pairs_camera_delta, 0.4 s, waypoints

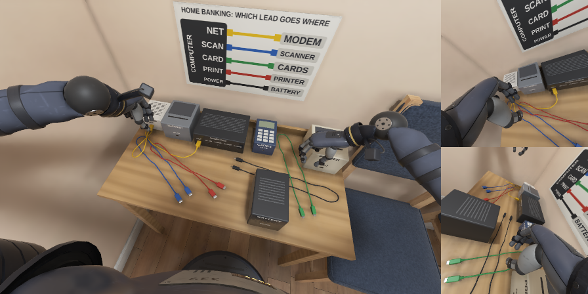R 304 47 635, -8 68 73, -87 -40 29, 25, tips 15 27 125, 24 67 125, 6 67 125, -10 41 66, -21 39 60. L -224 -75 579, 13 56 82, 12 81 -58, 24, tips 15 -27 124, 24 -66 125, 7 -66 125, -10 -40 66, -21 -39 60. Base. Head 9 54. Camera 685, 0 -58 -81

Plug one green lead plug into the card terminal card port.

R: position x=-2 y=+81 z=+0 rotation rx=+0.8 ry=-15.9 rz=-22.6 grip=+1 thumb thumb_x=+0 thumb_y=+1 thumb_z=+0 index index_x=+0 index_y=+0 index_z=+0 ring ring_x=+0 ring_y=+0 ring_z=+0 little little_x=+0 little_y=+0 little_z=+0 | L: position x=+0 y=+0 z=+0 grip=-1 thumb thumb_x=+0 thumb_y=+0 thumb_z=+0 index index_x=-1 index_y=+1 index_z=+0 middle middle_x=+0 middle_y=+0 middle_z=+0 ring ring_x=+0 ring_y=+0 ring_z=+0 little little_x=+0 little_y=+0 little_z=+0 | base forward=+0 left=+0 turn_left=+0.0 | head pan=-0.1 tilt=+0.0
